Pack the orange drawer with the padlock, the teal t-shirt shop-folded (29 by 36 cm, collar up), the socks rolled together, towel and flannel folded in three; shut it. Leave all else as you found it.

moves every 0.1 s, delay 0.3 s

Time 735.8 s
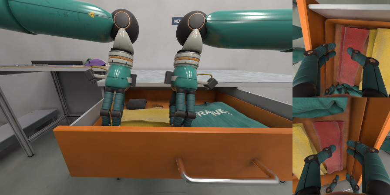C520 R521537302488597481500480402026t500478646i512521647m488521647e599484292 L480537303487597481500519598027t500523645i512478647m488479647e414471301 E500520

R500489504502500499500 L500489504502500500500
R500490504503500499500 L500490504503500500500
R500490504 L500490504503500499500
R500491504502500499500 L499491504502500499500
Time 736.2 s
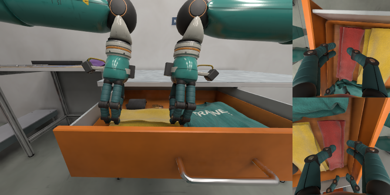C520 R521532304489598484499484401026t500478646i512521647m488521647e599481293 L480532305488598485501516599027t500523645i512478647m488479647e413468301 E500520

R500493504 L499493504501500499500
R499495502501500500500 L500495503501500499500
R499497501501500500500
hold
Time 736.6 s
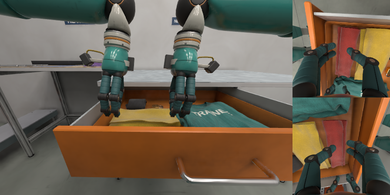C520 R521529306490599487499487401026t500478646i512521647m488521647e598479294 L480529306490599488501513599027t500523645i512478647m488479647e412466301 E500520

hold
R505496499500503500500 L499498500501500500500
R510491498501506501500 L497495500502500500500
R516485497502509501500 L496491500503499499500
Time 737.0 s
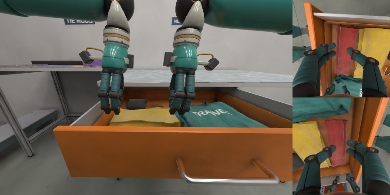C520 R521528306490599488499488401026t500478646i512521647m488521647e598478294 L480528307490599488501512599027t500523645i512478647m488479647e412465300 E500520

R520481495502512501500 L495488501504499498500
R523479494503515501500e527481483 L494487501505499498500
R525480493503516501500 L493486501505499498500
R525484492503516501500 L493487500505498498500
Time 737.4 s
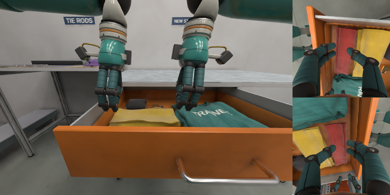C520 R527522305488599492486490401026t500478646i512521647m488521647e605474289 L478525307492599492500508600027t500523645i512478647m488479647e409463299 E500520

R524490491502515501500 L493488500504498499500
R524494490500515503500 L493488500503500499500
R524497490498515506500 L492489500501500499500
R524498489497514507500 L493490499500500499500e491490494
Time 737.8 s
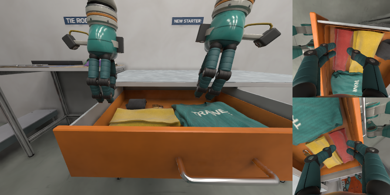C520 R538515301485599500463495407026t500478646i512521647m488521647e617467280 L475519307494600499498500600027t500523645i512478647m488479647e404459297 E500520

R525499487496514507500 L493490499500500499500e492490494
R525499486496515507500 L493490499500500499500
R524499485497515507500 L493491499499500499500
R523500485497514507500 L492491499499500499500
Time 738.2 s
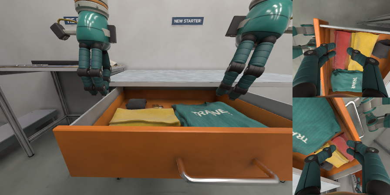C520 R548514296475597501444487418026t500478646i512521647m488521647e630461263 L472514307496600501498499600027t500523645i512478647m488479647e400456294 E500520

R522500484497514507500 L492491499500500499500
R521499484497514507500 L492491499500500499500
R520500484496514507500 L491491499500500499500
R519502485496514507500 L490490498500500499500
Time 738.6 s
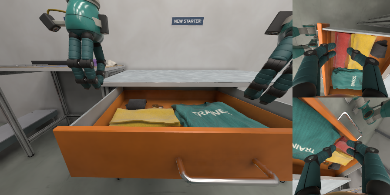C520 R558514289466594504429477433026t500478646i512521647m488521647e635446241 L469510307498600500498500600027t500523645i512478647m488479647e396454291 E500520

R519503484497514507500 L489490498
R520505483497515506500 L488490497
R519509481496514507500e486478471 L488490496
R517512482496514508500e480471485 L487490496
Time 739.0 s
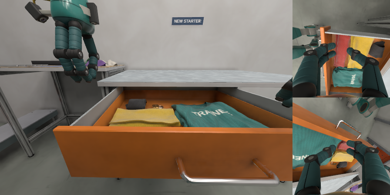C520 R567514282457590508420466451026t500478646i512521647m488521647e631431222 L464506306500600500498500600027t500523645i512478647m488479647e392452288 E500520

R515514485496514507500e476467500 L486491497
R511516490496514505500e484478509 L487492497
R507518494497513504500e497496509 L488493497
R504522496498509503500 L490493497
